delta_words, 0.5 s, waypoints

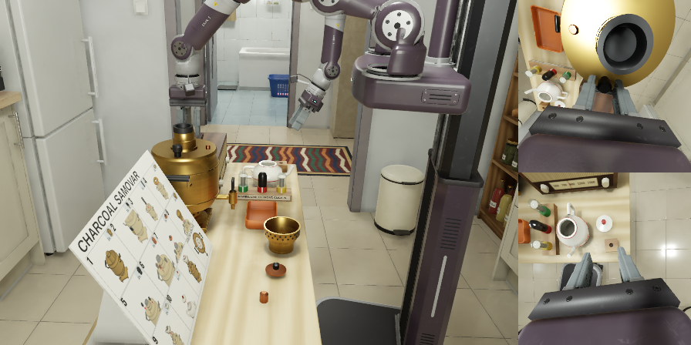R 137 423 1477, -49 87 -5, -11 0 99, 46. L -186 352 1142, 0 100 0, -100 0 -1, 33. Base. Camera 608, 1 38 92, 100 -2 0

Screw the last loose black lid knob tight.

R right 0 L down 1 ccw 64 B500500500
